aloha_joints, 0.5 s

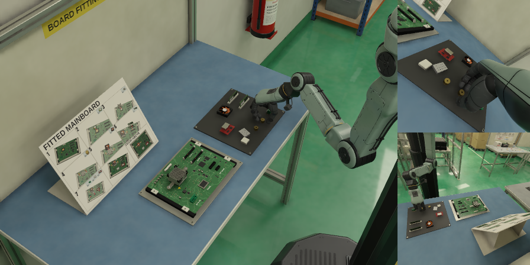R joints 57 0 102 23 -73 -38, 412 -341 25, 0 0 -100, 94 -33 0, 26, tips 20 33 148, 31 79 150, 8 78 149, -14 48 80. Torso joints 766. Camera 454 1085 1387, 11 -69 -72, -99 -16 1
[0.991, 0.008, 1.779, 0.396, -1.272, -0.666, 0.23, 0.020, 0.033, 0.148, 0.031, 0.079, 0.150, 0.008, 0.078, 0.149, -0.014, 0.048, 0.080, 0.766]

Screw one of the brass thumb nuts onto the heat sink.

[0.990, 0.005, 1.762, 0.398, -1.253, -0.674, 0.19, 0.020, 0.036, 0.148, 0.031, 0.073, 0.149, 0.008, 0.075, 0.149, -0.014, 0.048, 0.080, 0.766]
